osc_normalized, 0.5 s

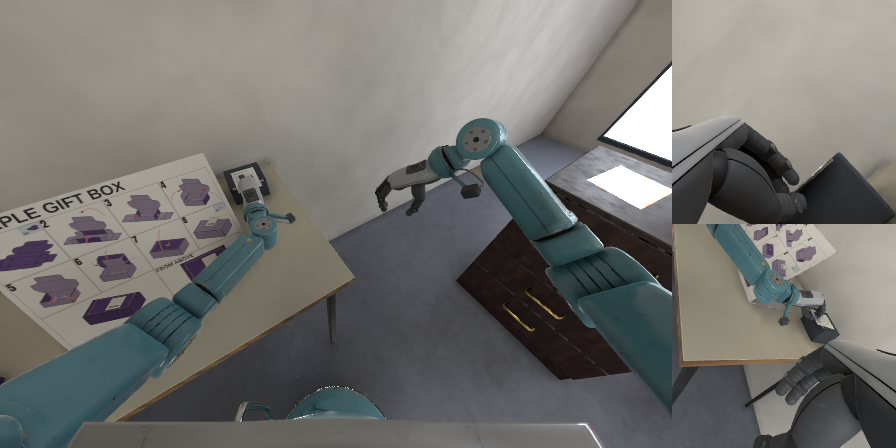R 541 -151 933, 0 0 -100, 31 95 0, 45, tips 15 17 124, 21 77 125, 4 77 125. L 704 275 860, 73 40 -56, -49 -27 -83, 8, tips 16 -34 124, 21 -58 125, 4 -56 126. Base. Head 0 50. Camera 154 0 1334, 64 0 -77, 0 -100 0

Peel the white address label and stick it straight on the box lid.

[0.000, 0.000, 0.000, 0.000, 0.000, 0.000, 0.06, 0.000, 0.000, 0.000, 0.000, 0.000, 0.000, 0.000, 0.000, 0.000, 0.000, 0.000, 0.000, 0.000, 0.000, 0.000, 1.00, 0.003, -0.031, -0.008, 0.000, 0.024, -0.007, -0.001, 0.020, -0.009, 0.000, 0.000, 0.000, 0.000, 0.000]
